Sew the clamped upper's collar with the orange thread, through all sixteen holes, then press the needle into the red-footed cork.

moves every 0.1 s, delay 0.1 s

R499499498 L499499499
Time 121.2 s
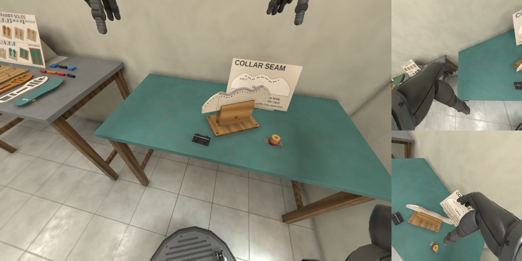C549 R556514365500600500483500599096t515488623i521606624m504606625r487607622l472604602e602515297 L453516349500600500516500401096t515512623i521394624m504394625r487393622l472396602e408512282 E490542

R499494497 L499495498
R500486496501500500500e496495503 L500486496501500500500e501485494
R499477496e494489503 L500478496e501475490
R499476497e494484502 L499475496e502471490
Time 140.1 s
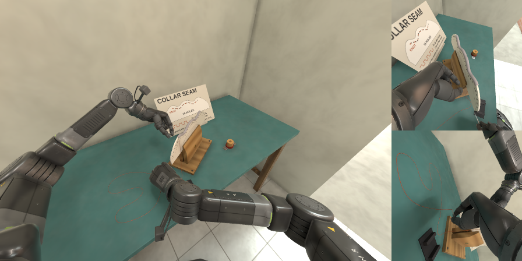C540 R470618325500582557413471540000t515540624i516554626m506543571r490540563l479540557e569598283 L472594362547576455458474413000t515464624i516442625m506456574r490460566l478461560e394575302 E514535

R490495495502482509500
R492496496501482510500
R494497497501482511500
R498497498501483512500
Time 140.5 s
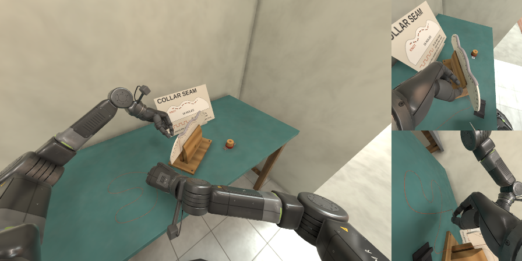C540 R464616323476579556410460517000t515540624i516554626m506543571r490540563l479540557e575596283 L471594362547576455458474413000t515464624i516442625m506456574r490460566l478461560e394575302 E514535

R503496499500484513500
R509493500499485514500
R519489499496487515500
R527485496492489515500
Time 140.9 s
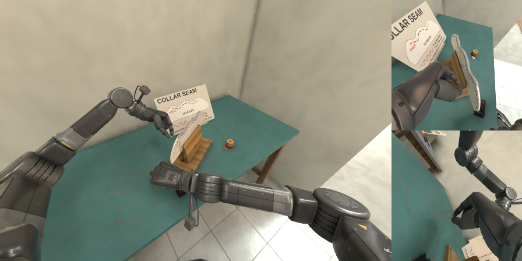C540 R464615323451573548416445498000t515540624i516554626m506543571r490540563l479540557e584591283 L471594362547576455458474413000t515464624i516442625m506456574r490460566l478461560e394575302 E514535

R533483492487492513500
R534484490484494511500
R532485489482497509500
R530487489481499508500
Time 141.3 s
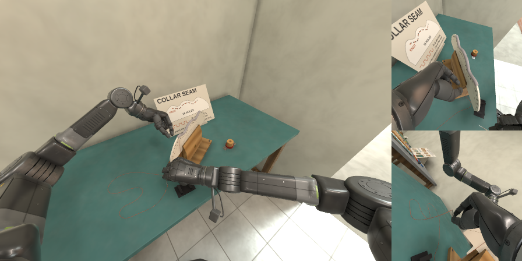C540 R475609320433568531428430498000t515540624i516554626m506543571r490540563l479540557e596577283 L471594362547576455458474413000t515464624i516442625m506456574r490460566l478461560e394575302 E514535

R526488489481500507500
R524489491481501508500
R521489493482502508500
R519489495482503509500
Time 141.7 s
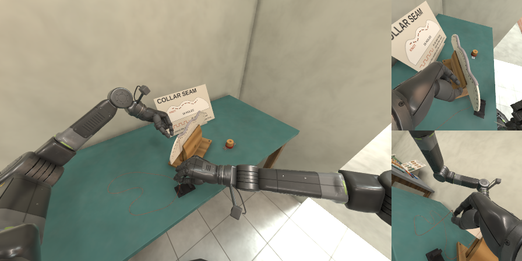C540 R485604316426566513436425517000t515540624i516554626m506543571r490540563l479540557e605568280 L471594362547576455458474413000t515464624i516442625m506456574r490460566l478461560e394575302 E514535

R517488497483503510500
R516489498484503510500
R510493499490502506500
R504497499495501503500
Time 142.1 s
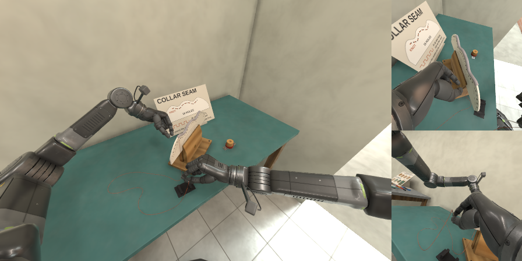C540 R492599314418557502447424538000t515540624i516554626m506543571r490540563l479540557e611566276 L471594362547576455458474413000t515464624i516442625m506456574r490460566l478461560e394575302 E514535

hold
R500499499
hold
hold
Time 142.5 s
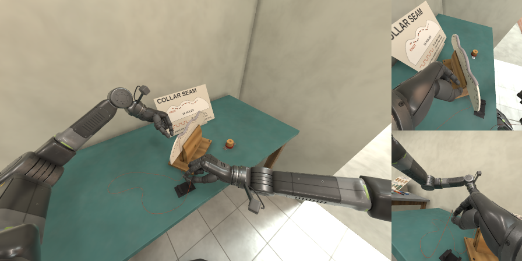C540 R493599314417555500450424542000t515540624i516554626m506543571r490540563l479540557e611566275 L471594362547576455458474413000t515464624i516442625m506456574r490460566l478461560e394575302 E514535

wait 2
R506495500495502504500
R512491501488503509500
R516489501484504512500
R515490502485505513500
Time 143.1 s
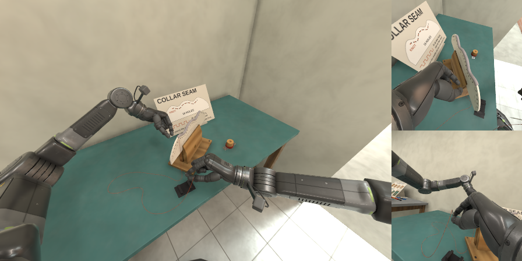C540 R495597315413549497457426551000t515540624i516554626m506543571r490540563l479540557e613567273 L471594362547576455458474413000t515464624i516442625m506456574r490460566l478461560e394575302 E514535

R514490504485505513500
R513490505485505514500
R513490506486504514500
R512492507486505514500
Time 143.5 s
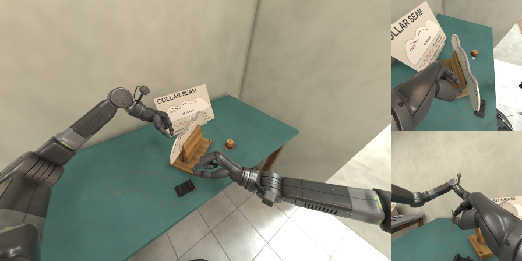C540 R500592316405531495474432568000t515540624i516554626m506543571r490540563l479540557e616571269 L471594362547576455458474413000t515464624i516442625m506456574r490460566l478461560e394575302 E514535

R512492508486505514500
R512494508486505514500
R511494509487505514500
R509496510487505514500
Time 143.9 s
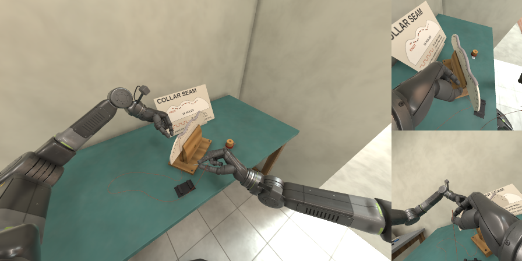C540 R505589320401511497491443582000t515540624i516554626m506543571r490540563l479540557e617576265 L471594362547576455458474413000t515464624i516442625m506456574r490460566l478461560e394575302 E514535

R508496511487505515500
R506497511486505514500
R505498512486505514500e494513499
R503499512487505514500e493514500
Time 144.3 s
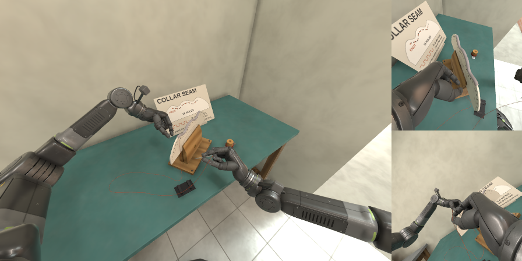C540 R508587325400492503506459591000t515540624i516554626m506543571r490540563l479540557e616582263 L471594362547576455458474413000t515464624i516442625m506456574r490460566l478461560e394575302 E514535

R501501513487505515500e490516501
R499501513486505515500e489518501
R498501513486505514500e488517502
R496502513486505514500e487517503
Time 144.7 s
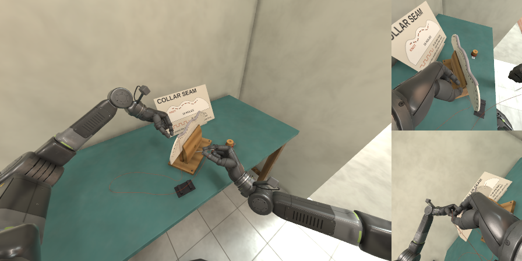C540 R508587331404473513519480596000t515540624i516554626m506543571r490540563l479540557e612588263 L471594362547576455458474413000t515464624i516442625m506456574r490460566l478461560e394575302 E514535

R495502513486505514500
R494503513486505514500
R493503513486506513500
R492503513486506513500
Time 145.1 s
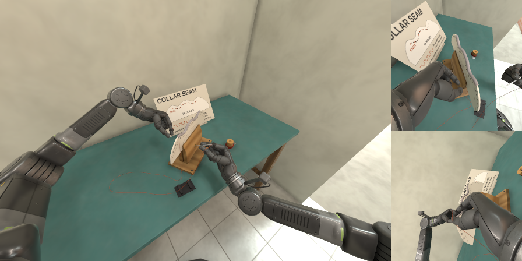C540 R506588338412460526527503596000t515540624i516554626m506543571r490540563l479540557e607595264 L471594362547576455458474413000t515464624i516442625m506456574r490460566l478461560e394575302 E514535

R491504512485506512500
R492505512485506512500
R491505511484507511500e481507509
R491505510484507509500e481504511
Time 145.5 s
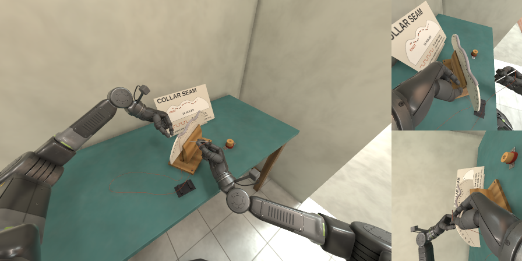C540 R503589344423452542532528590000t515540624i516554626m506543571r490540563l479540557e599601266 L471594362547576455458474413000t515464624i516442625m506456574r490460566l478461560e394575302 E514535

R491505508485506507500e483502510
R493506506486506506500e485503508
R495505504489504504500
R496503502493503502500
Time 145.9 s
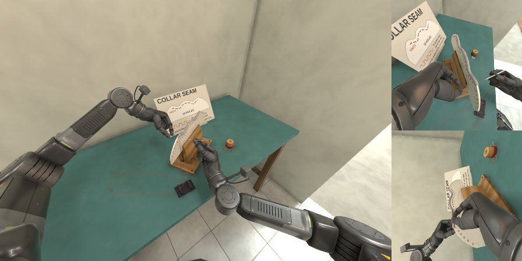C540 R500592348432456558536549580000t515540624i516554626m506543571r490540563l479540557e593602270 L471594362547576455458474413000t515464624i516442625m506456574r490460566l478461560e394575302 E514535

R499500501496502501500 L501498499
R500500499
R500499498500500500500
hold
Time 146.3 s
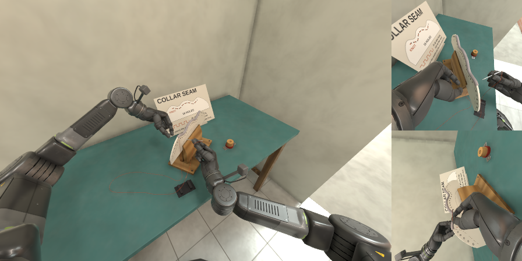C540 R499593349434458562537553576000t515540624i516554626m506543571r490540563l479540557e591602271 L471594362547576455458474413000t515464624i516442625m506456574r490460566l478461560e394575302 E514535

hold
hold
R497499501
R494499503
R492499504
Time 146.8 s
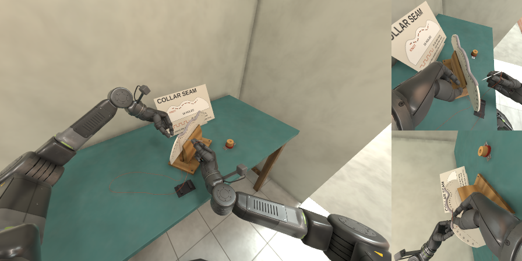C540 R498593349433458561537553577000t515540624i516554626m506543571r490540563l479540557e590603271 L471594362547576455458474413000t515464624i516442625m506456574r490460566l478461560e394575302 E514535

R493499504
R494499503
R496499501
R497500501
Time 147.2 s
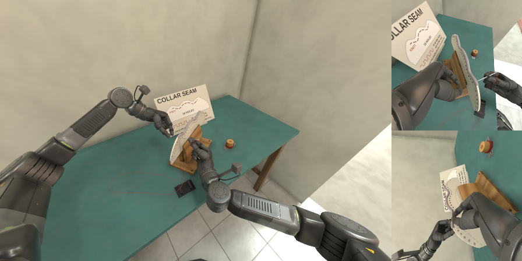C540 R495593351433458561537553577000t515540624i516554626m506543571r490540563l479540557e587603273 L471594362547576455458474413000t515464624i516442625m506456574r490460566l478461560e394575302 E514535

R496500500
R496500500
R496500500
R497501499498498497500
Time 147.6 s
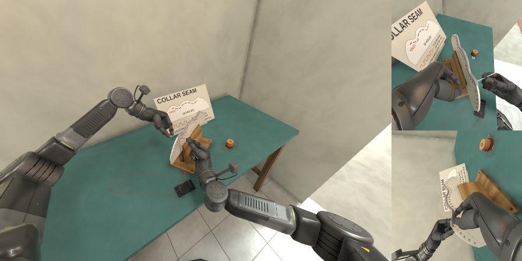C540 R493594351433458561537553577000t515540624i516554626m506543571r490540563l479540557e585603273 L471594362547576455458474413000t515464624i516442625m506456574r490460566l478461560e394575302 E514535

R498502498497496494500
R498502498497495492500
R497501498497495493500
R496500499497495494500
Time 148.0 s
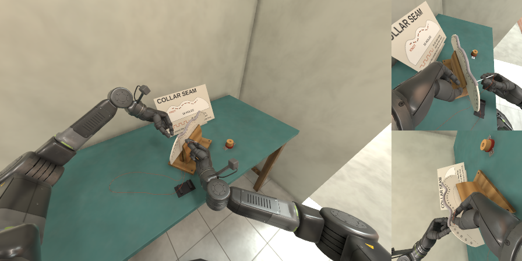C540 R492595351428465559538553576000t516540624i516554626m506543571r490540563l479540557e586601275 L471594362547576455458474413000t515464624i516442625m506456574r490460566l478461560e394575302 E514535

R497499500497496495500
hold
R499498499
hold
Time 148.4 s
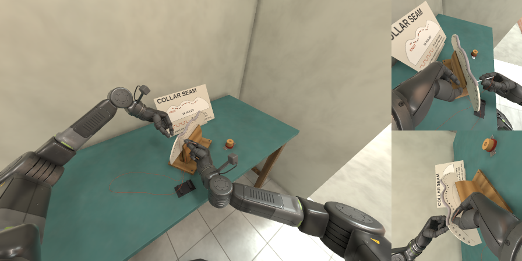C540 R491596351423471558537553576000t516540624i516554626m506543571r490540563l479540557e588597277 L471594362547576455458474413000t515464624i516442625m506456574r490460566l478461560e394575302 E514535

hold
hold
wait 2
R503498497
R507498495
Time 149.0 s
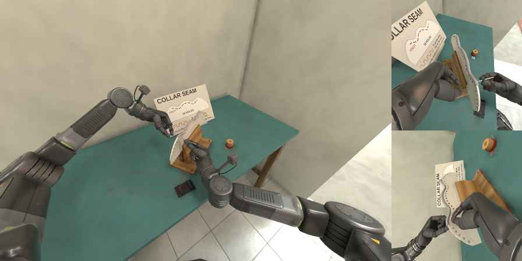C540 R491596351423471557537553576000t516540624i516554626m506543571r490540563l479540557e588597277 L471594362547576455458474413000t515464624i516442625m506456574r490460566l478461560e394575302 E514535

R508499495e508497498
R507499496
hold
hold
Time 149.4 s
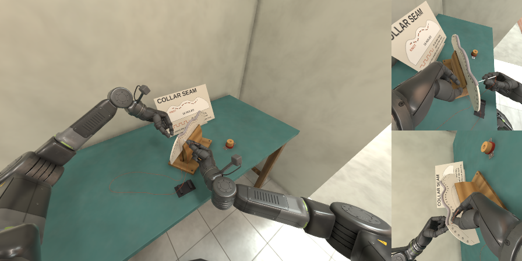C540 R494596350423471557537553576000t515540624i516554626m506543571r490540563l479540557e591596276 L471594362547576455458474413000t515464624i516442625m506456574r490460566l478461560e394575302 E514535

hold
hold
hold
hold
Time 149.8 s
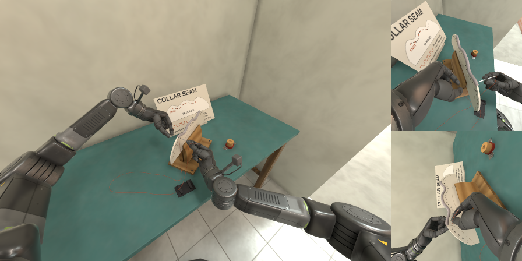C540 R494596350423471557537553576000t515540624i516554626m506543571r490540563l479540557e591596276 L471594362547576455458474413000t515464624i516442625m506456574r490460566l478461560e394575302 E514535

hold
R499499500500502500500
R498498501501503500500
R497498501501504500500
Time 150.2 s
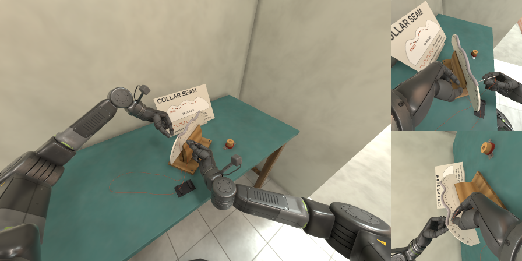C540 R493596350424471558538553576000t515540624i516554626m506543571r490540563l479540557e591596276 L471594362547576455458474413000t515464624i516442625m506456574r490460566l478461560e394575302 E514535

R498498501
R497499501
R497499501500501500500
R496499501
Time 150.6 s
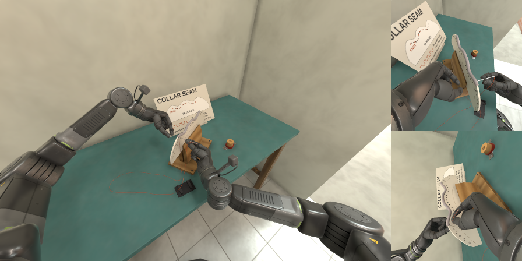C540 R492595351426471560540552575000t515540624i516554626m506543571r490540563l479540557e588597277 L471594362547576455458474413000t515464624i516442625m506456574r490460566l478461560e394575302 E514535

R496499501
R496499502
R496499501
R496498501
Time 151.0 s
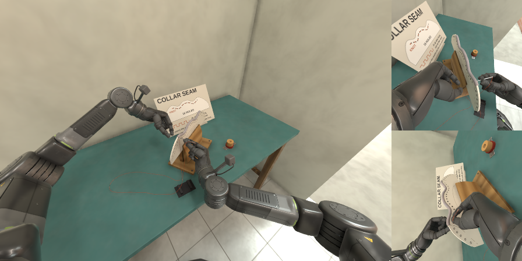C540 R490595352426471561541552575000t515540624i516554626m506543571r490540563l479540557e586598278 L471594362547576455458474413000t515464624i516442625m506456574r490460566l478461560e394575302 E514535

R497498500
hold
R500499499
hold
